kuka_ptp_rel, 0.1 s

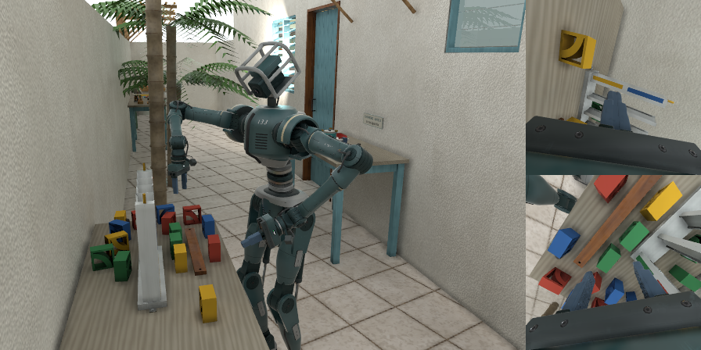R joints 106 47 -119 118 -88 70 -57, 392 -191 290, 0 0 -100, 82 57 0, 64. L joints 48 88 -106 120 -70 -39 50, 402 345 229, 91 -24 -34, 33 -9 94, 0. Torso joints 493. Base. Camera 1153 1493 865, -56 -78 -27, -81 58 0

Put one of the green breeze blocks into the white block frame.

R: PTP_REL {A1 -1.86, A2 0.96, A3 -0.92, A4 -0.55, A5 -2.09, A6 -1.39, A7 6.49}
